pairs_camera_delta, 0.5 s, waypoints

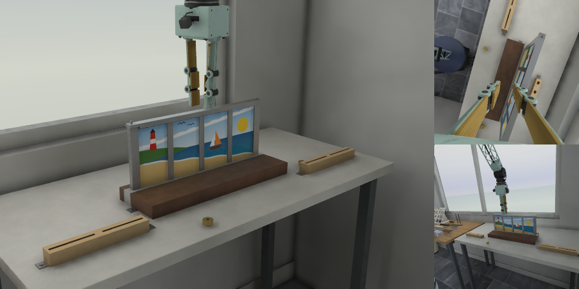R -41 -124 1349, -1 95 31, -77 -21 60, 40. Base. Camera 567, 1 -95 -31

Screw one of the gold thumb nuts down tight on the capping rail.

position x=+17 y=+64 z=-164 rotation rx=-0.3 ry=-22.6 rz=-7.6 | base forward=+0 left=+0 turn_left=+0.0
